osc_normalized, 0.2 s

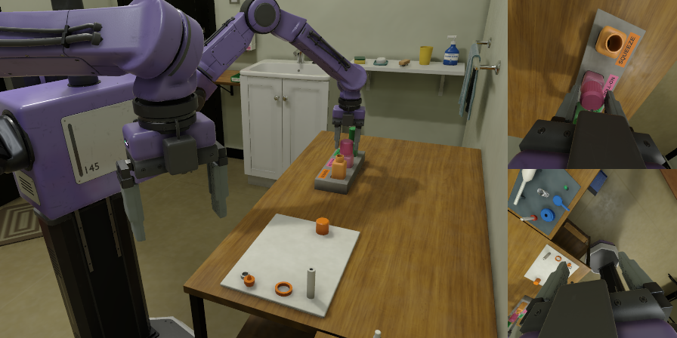R 556 -149 329, 0 0 -100, -36 -93 0, 94. L 327 672 105, 0 0 -100, -90 -44 0, 49. Base. Camera 921 -404 595, -62 66 -43, 74 67 -3

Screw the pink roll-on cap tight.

[0.000, 0.000, 0.000, 0.000, 0.000, 0.000, -1.00, 0.001, 0.005, 0.002, -0.006, 0.000, 0.618, -0.05, 0.000, 0.000, 0.000]
